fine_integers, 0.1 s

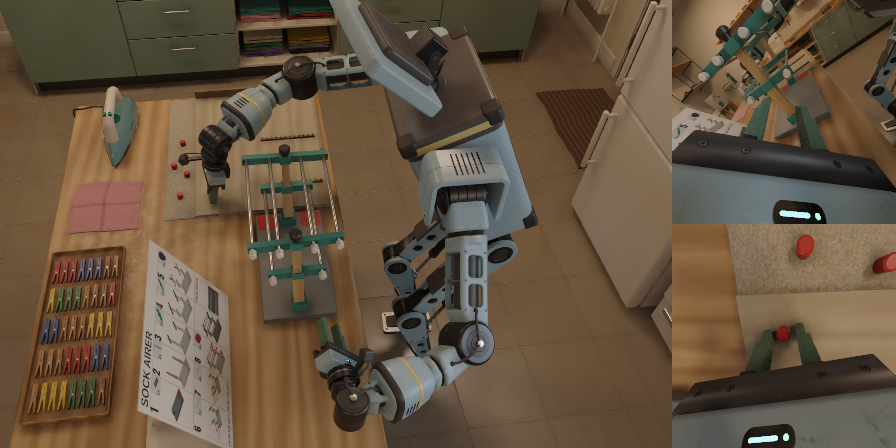R 675 -112 24, 17 4 -98, 21 -98 0, 32. L 387 459 160, 11 -99 -8, -64 -1 -77, 38. Base. Camera 477 1202 1384, -9 -65 -76, -99 11 2
67527,-11158,2406,-30936,-3334,-2780,3167,38660,45868,15995,8025,-18915,18228,3770,0,0,0

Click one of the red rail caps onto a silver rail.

67535,-11133,2420,-30935,-3338,-2785,0,38667,45865,15991,8026,-18914,18229,3770,-5,22,0
